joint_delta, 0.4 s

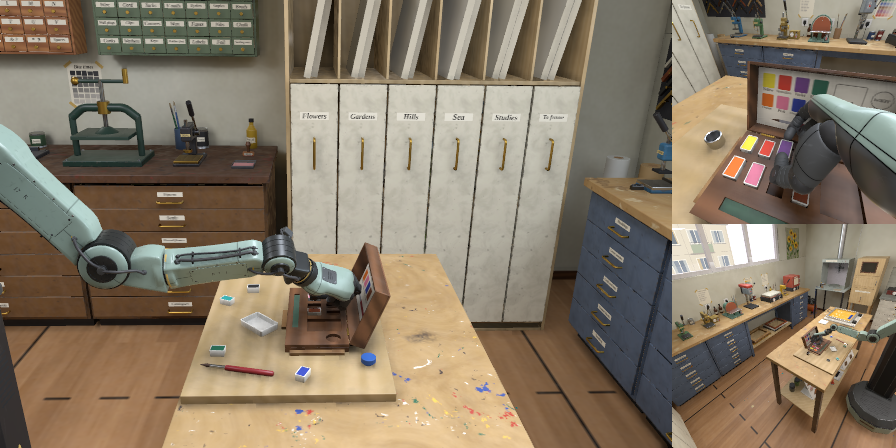R joints 84 32 64 28 -55 10, 280 -709 56, 56 0 -83, 0 -100 0, 14, tips 23 33 129, 23 78 131, 8 54 76, -13 52 67. Torso joints 714. Base. Camera -943 -662 713, 94 -4 -35, -4 -100 1

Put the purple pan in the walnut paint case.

R499495504495508504486t499503498i501494497m500500500r500500500 B500500500
